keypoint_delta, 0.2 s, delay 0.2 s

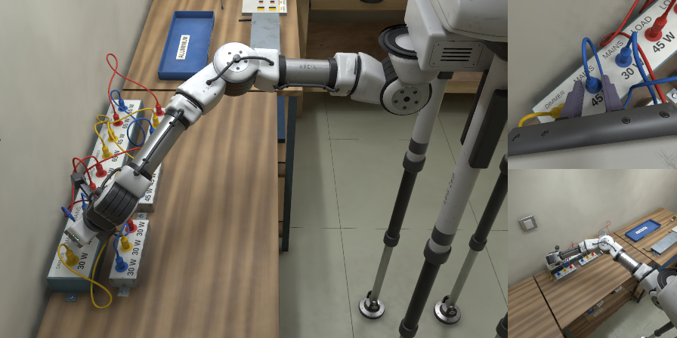R -386 908 766, -55 76 35, 52 -1 85, 29. Base. Camera 1804, -1 69 73, 100 1 0

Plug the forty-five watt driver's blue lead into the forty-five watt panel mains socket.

R518478490 B500500500
